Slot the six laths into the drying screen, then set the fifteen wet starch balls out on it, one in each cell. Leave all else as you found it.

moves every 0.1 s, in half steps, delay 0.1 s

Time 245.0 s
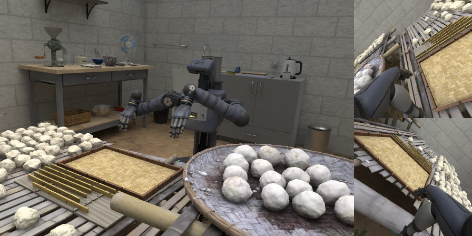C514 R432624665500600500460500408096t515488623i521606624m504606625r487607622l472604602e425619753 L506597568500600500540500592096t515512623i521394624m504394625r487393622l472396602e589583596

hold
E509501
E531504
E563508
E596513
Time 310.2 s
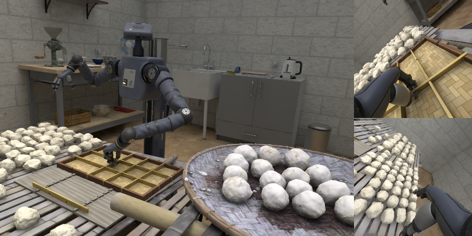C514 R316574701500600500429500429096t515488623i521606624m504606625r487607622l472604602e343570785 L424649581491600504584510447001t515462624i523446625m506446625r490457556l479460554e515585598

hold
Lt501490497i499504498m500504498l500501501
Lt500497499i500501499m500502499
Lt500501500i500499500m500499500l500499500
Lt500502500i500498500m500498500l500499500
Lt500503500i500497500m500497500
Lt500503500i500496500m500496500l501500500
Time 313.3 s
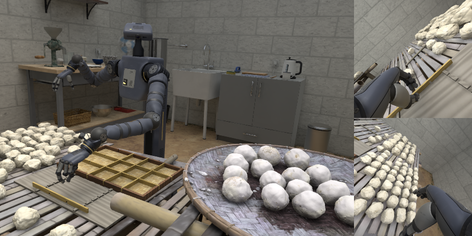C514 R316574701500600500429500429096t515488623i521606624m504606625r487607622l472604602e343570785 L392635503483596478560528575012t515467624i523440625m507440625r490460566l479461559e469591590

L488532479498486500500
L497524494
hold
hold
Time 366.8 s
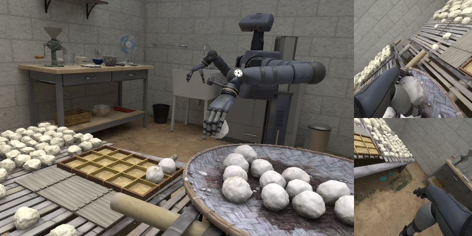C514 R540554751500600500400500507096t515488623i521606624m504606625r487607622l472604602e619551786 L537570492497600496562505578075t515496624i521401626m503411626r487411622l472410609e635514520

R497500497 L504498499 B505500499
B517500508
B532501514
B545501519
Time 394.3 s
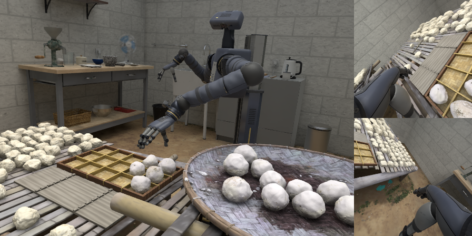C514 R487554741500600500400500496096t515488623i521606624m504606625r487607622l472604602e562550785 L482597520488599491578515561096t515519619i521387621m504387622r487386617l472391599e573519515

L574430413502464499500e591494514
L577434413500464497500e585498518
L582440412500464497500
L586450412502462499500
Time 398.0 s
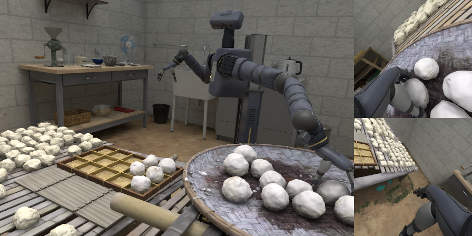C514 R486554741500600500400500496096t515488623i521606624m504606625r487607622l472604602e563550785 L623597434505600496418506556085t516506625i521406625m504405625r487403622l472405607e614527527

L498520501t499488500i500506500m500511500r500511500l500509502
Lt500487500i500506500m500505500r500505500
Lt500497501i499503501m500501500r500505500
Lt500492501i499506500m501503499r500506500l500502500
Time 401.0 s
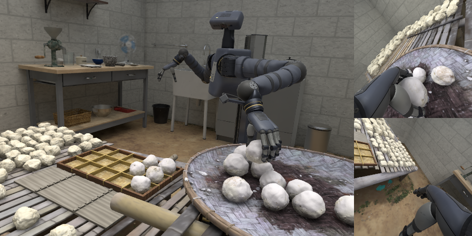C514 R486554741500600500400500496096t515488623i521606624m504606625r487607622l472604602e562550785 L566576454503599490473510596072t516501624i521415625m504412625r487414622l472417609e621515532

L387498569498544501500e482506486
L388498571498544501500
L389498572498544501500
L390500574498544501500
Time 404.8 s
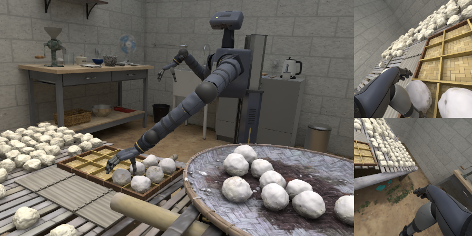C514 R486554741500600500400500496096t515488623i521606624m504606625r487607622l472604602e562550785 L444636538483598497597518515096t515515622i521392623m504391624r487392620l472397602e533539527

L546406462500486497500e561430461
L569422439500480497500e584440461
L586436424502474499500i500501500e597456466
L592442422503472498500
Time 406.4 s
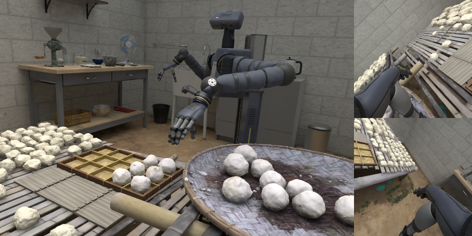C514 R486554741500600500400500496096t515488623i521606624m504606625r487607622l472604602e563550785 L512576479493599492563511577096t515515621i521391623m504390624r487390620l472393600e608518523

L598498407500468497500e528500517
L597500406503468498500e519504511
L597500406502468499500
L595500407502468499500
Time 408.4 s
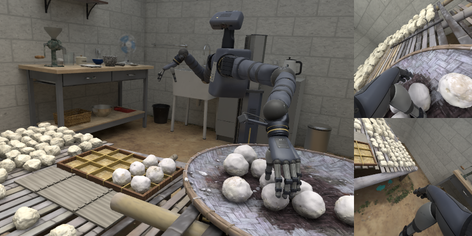C514 R486554741500600500400500496096t515488623i521606624m504606625r487607622l472604602e562550785 L574591426500600495502505600090t515507624i521402626m504401625r487401622l472401605e608523523

L500542500t499493500i500511500m500512500r500511500l501509503
L501520502t499488500i500512500m500512500r500512500l501510503
L501506502t500487500i500510500m500512500r500510500l500509502
Lt499500500i500504500m500499500r500505500l500507501
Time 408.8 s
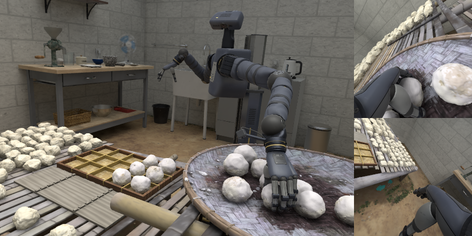C514 R486554741500600500400500496096t515488623i521606624m504606625r487607622l472604602e562550785 L574601426500600495502505600072t515501624i521414626m504411625r487415622l473410609e605526522

Li500504500r501504500
Lt499493501i500502500m501502500l500504500
Lt500486501i499504500m500505500
Lt500482500i499507499m500506499
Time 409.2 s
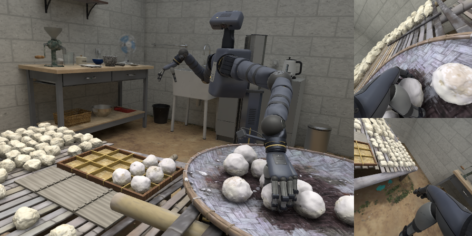C514 R486554741500600500400500496096t515488623i521606624m504606625r487607622l472604602e562550785 L574601426500600495502505600073t515502624i522416626m504412626r487418622l473418610e605526522

Lt500484500
L500498500
L500486500t500486500i500507500m500505500l500501500
L500468500r500504499
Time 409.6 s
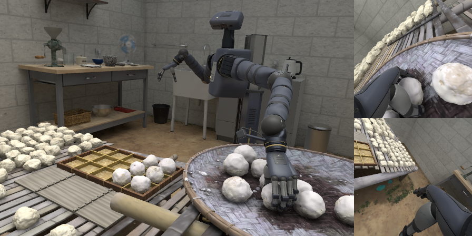C514 R486554741500600500400500496096t515488623i521606624m504606625r487607622l472604602e562550785 L574600426500600495502505600065t516496624i521417625m504414625r487418622l473419610e605526522

L500436500
L498410501m500505499
L500400503
L498410501i499507499
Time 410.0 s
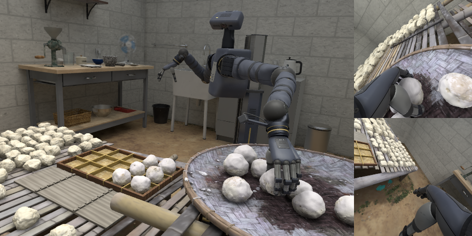C514 R486554741500600500400500496096t515488623i521606624m504606625r487607622l472604602e562550785 L574586426500600495502505600064t516496624i521418625m504415625r487419622l473420610e608521524

L500446500r501504500l500501500
Lt499486500m500505500
Li500507500
hold
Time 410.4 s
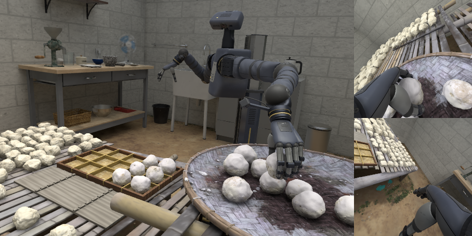C514 R486554741500600500400500496096t515488623i521606624m504606625r487607622l472604602e562550785 L574577426500600495502505600063t516495624i521418625m504415625r487419622l473421609e610518524

hold
L501496502
L488496507500504500500
L462498519500508500500e502504503
L431498535498514501500
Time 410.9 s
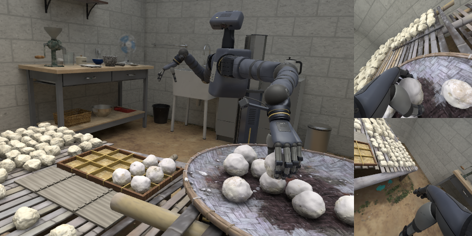C514 R487554741500600500400500496096t515488623i521606624m504606625r487607622l472604602e562550785 L572577427500600495504505600063t516495624i521419626m504415626r487419622l473421609e610518525

L405498547498518501500
L392500560497522500500
L384498569497524500500
L384498576500526500500r500504500e487502493
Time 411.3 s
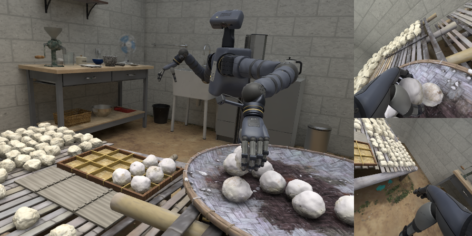C514 R486554741500600500400500496096t515488623i521606624m504606625r487607622l472604602e563550785 L551577438499600493518507598063t516495624i521419626m504416626r487419622l473421609e610517525

L387498579500526500500
L390496584498524501500
L394498589498524501500m501505499
L399502592498526501500
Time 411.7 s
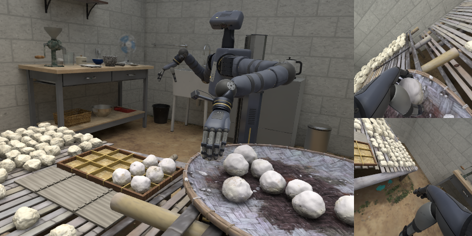C514 R486554741500600500400500496096t515488623i521606624m504606625r487607622l472604602e563550785 L527577455497600492536509593063t516495624i521419626m504416626r487419622l473421609e607517523

L405510596498526501500e469504486
Re500502500 L410520599498524501500m500505499e465508487
L411526601498524501500e459508486
L415528603498524501500
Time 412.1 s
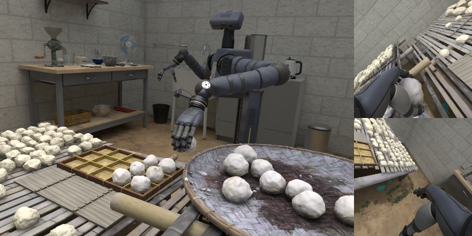C514 R486554741500600500400500496096t515488623i521606624m504606625r487607622l472604602e562551785 L506580476495599491552510585062t516495624i521419626m504416625r487420622l473421609e600517520

L419532605501524502500l500501500
L423536607501524502500r501504499
L427540609498524501500
L431544611498524501500
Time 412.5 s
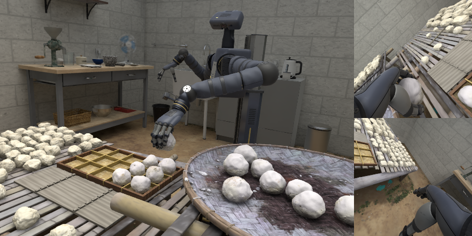C514 R486554741500600500400500496096t515488623i521606624m504606625r487607622l472604602e562550785 L489588499492599492567511574062t516495624i521419626m504416625r487420622l473422609e588518516

L434544611498524501500r501502499
L438544610498524501500
L441544613500524503500
L442546615500522503500r500502500
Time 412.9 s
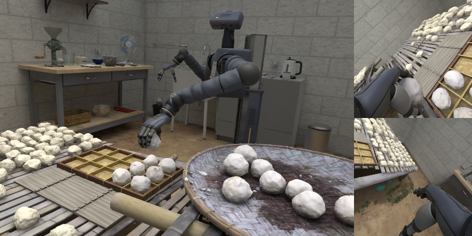C514 R486554741500600500400500496096t515488623i521606624m504606625r487607622l472604602e562550785 L474598523490599492579513560062t516495624i521419626m504416625r487419621l472422609e570519515

L445546615500522503500e397516516
L447544616498524501500t500486500e395516525
L450540619498524501500
L455540622498524501500
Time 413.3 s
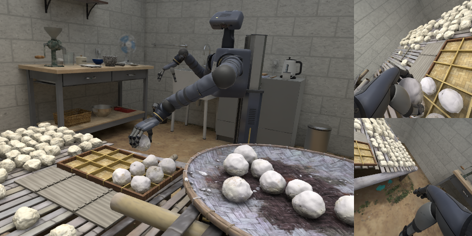C514 R486554741500600500400500496096t515488623i521606624m504606625r487607622l472604602e562550785 L462608548487599493588515546062t516495624i521419626m504416625r487419622l472422609e548523518

L458538623500524503500e410534546
L462536625500524503500r501502500e413530551
L467532628500524503500e420532556
L474534623500522503500e427538563
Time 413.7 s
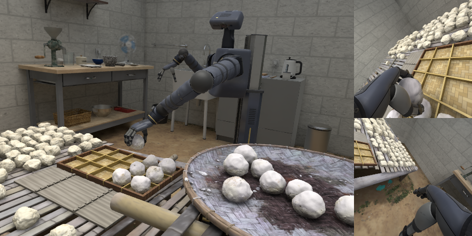C514 R486555741500600500400500496096t515488623i521606624m504606625r487607622l472604602e562550785 L453617576485599495594516529062t516495624i521419626m504416625r487419622l472422609e527530528

L480542616501522502500e437542566
L487562588501516502500e453550561
L494584548500508500500e475558549
L499590516500504500500e491556537
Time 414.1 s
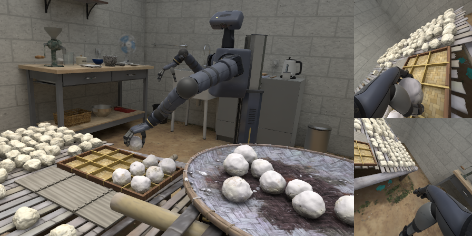C514 R486555741500600500400500496096t515488623i521606624m504606625r487607622l472604602e563550785 L449629598483599497597517516062t516494624i521419626m504416625r487419622l473422609e514539542

L501578502e497546530
L500560497e500536523
L502544499e501528517
L502528499e500520513
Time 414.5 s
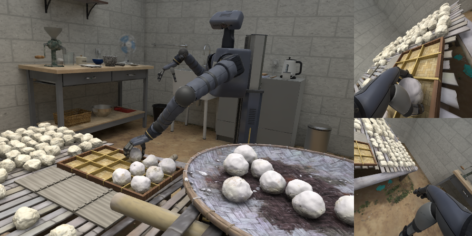C514 R486554741500600500400500496096t515488623i521606624m504606625r487607622l472604602e563550785 L449645599483599497597517515062t516494624i521419626m504416625r487419622l472422609e512550549

hold
hold
hold
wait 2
Lr500501500
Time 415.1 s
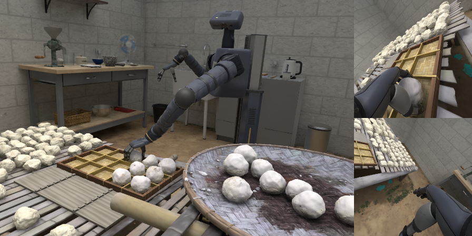C514 R486554741500600500400500496096t515488623i521606624m504606625r487607622l472604602e562550785 L449647599483599497597517515062t516494624i521419626m504416625r487419622l473422609e513552550

L499494498t499497500i500497500m500496500r500493500l499491499
L499474498t499513499i500479498m500482499r500482500l499476494
L500448500t499524495i500469494m500472495r500468495l499473491
L500422500t500524494i500473494m500475495l500477489e499454473
L499406496500498500500l501488492e500442467
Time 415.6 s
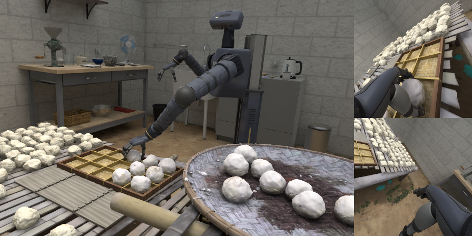C514 R486554741500600500400500496096t515488623i521606624m504606625r487607622l472604602e562550785 L449642598483598497597517515090t515505624i521400624m504400624r487401622l471401605e513549548

L499402473500494500500t500506497r500495498l501493495e511438459
L500412444499486498500e525442451
L502434410500478497500e540452447
L505456388500472497500e550462447
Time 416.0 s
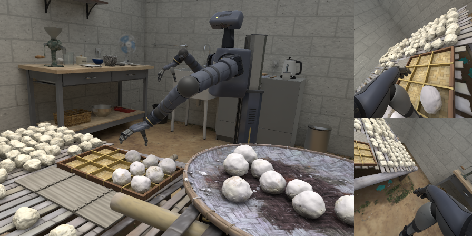C514 R486555741500600500400500496096t515488623i521606624m504606625r487607622l472604602e562551785 L449622592483598496596518520096t515520618i522386620m504385621r487385617l472389597e515536539

L511464376500470497500e558466448
L516462377500470497500e562464450
L524456381502470499500e568466453
L531454386500470497500e573472457
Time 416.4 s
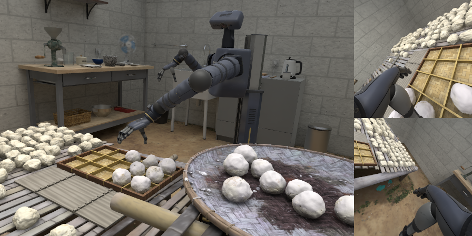C514 R486554741500600500400500496096t515488623i521606624m504606625r487607622l472604602e563551785 L451613567486599493590515541096t515520618i522386620m504385621r487385617l472387596e528528528

L537450386500472497500e578470460
L543450389500472497500e582474465
L551448393502470499500e585476470
L557448396502470499500
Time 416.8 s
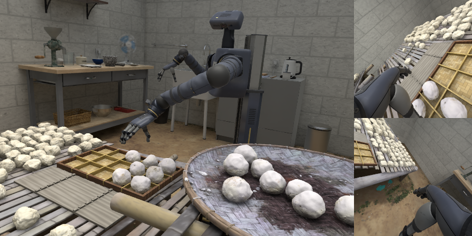C514 R486555741500600500400500496096t515488623i521606624m504606625r487607622l472604602e562551785 L459602542489599492579514559096t515520618i522386620m504385621r487385617l472387596e544522519

L562446400500472497500
L569448402500472497500
L575450407502470499500
L580452411502470499500
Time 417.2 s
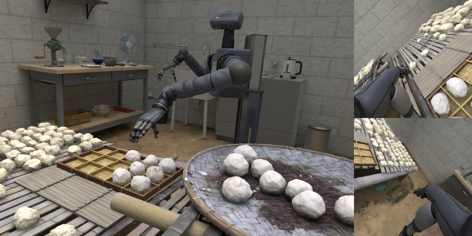C514 R486554741500600500400500496096t515488623i521606624m504606625r487607622l472604602e562551785 L473591520492599491565512575096t515520618i522386620m504385621r487385617l472387596e564519515

L587454416502470499500
L592456420502470499500
L597460426502470499500e586506517
L602466429503470498500e587512522
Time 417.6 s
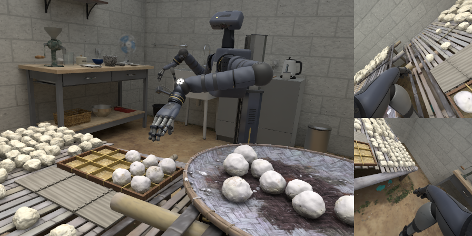C514 R486554741500600500400500496096t515488623i521606624m504606625r487607622l472604602e562551785 L492581501495599491546510588096t515520618i522386620m504385621r487385617l472387596e585518516

L607474436503470498500
L613482441502470499500
L618490450502468499500
L623496456502468499500e576504540
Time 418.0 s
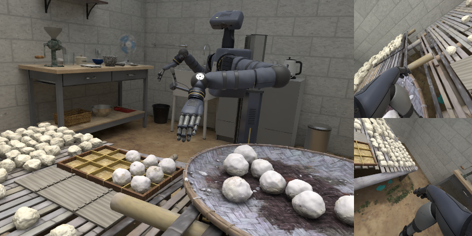C514 R486554741500600500400500496096t515488623i521606624m504606625r487607622l472604602e563550785 L515575487497600492525508597096t515520618i522386620m504385621r487385617l472387596e604520521

L624498465502468499500e578506546
L624500471502470499500e573504550
L613506479502472499500e561504547
L596512487502476499500
